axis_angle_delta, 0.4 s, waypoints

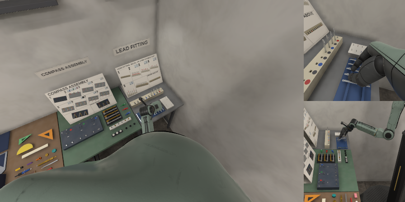R 583 134 860, 31 33 -89, 66 -75 -5, 0, tips 19 42 149, 21 70 150, 8 52 87, -13 49 79. Base. Head 14 56. Camera 99 18 1689, 54 14 -83, 25 -97 0

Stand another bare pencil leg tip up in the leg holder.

position: -3.1 -0.8 -2.5; rotation: -0.39 0.85 0.36 3.1; gripper: 0.0; thumb: 0.0 0.1 0.0; index: 0.0 0.0 0.0; middle: 0.0 0.0 0.2; ring: 0.0 0.0 0.1
base: 0.0 0.0 0.0
